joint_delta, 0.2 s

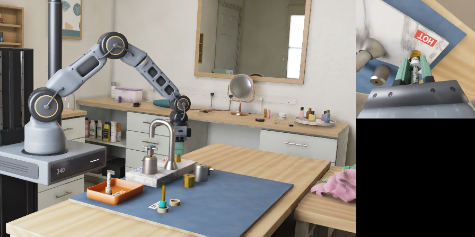R joints -49 40 93 -1 46 12, 386 377 87, 1 0 -100, -61 79 -1, 24. Torso joints 524. Base. Camera 1169 -1075 470, -47 87 -15, 87 48 5

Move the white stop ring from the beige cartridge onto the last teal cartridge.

R500495500500505500495 B500500500
